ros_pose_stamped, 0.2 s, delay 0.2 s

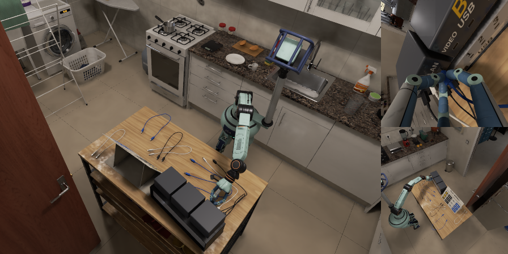R 762 292 158, 77 -6 -63, -63 4 -78, 7, tips 0 -7 142, 13 5 145, -12 4 145. Base. Camera 1499 601 1574, -57 -40 -72, -62 78 6
pose: {position: {x: 0.7622, y: 0.2917, z: 0.1580}, orientation: {x: -0.616, y: 0.660, z: -0.317, w: 0.290}}
gripper: {position: 0.0065}
thumb: {thumb_x: 0.0000, thumb_y: -0.0070, thumb_z: 0.1418}
index: {index_x: 0.0126, index_y: 0.0051, index_z: 0.1448}
middle: {middle_x: -0.0125, middle_y: 0.0041, middle_z: 0.1450}
base: {forward: 0.0000, left: 0.0000, turn_left: 0.000}

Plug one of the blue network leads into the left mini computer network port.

pose: {position: {x: 0.7699, y: 0.2910, z: 0.1537}, orientation: {x: -0.616, y: 0.660, z: -0.318, w: 0.291}}
gripper: {position: 0.0000}
thumb: {thumb_x: 0.0000, thumb_y: -0.0043, thumb_z: 0.1402}
index: {index_x: -0.0074, index_y: 0.0001, index_z: 0.1338}
middle: {middle_x: 0.0075, middle_y: 0.0011, middle_z: 0.1340}
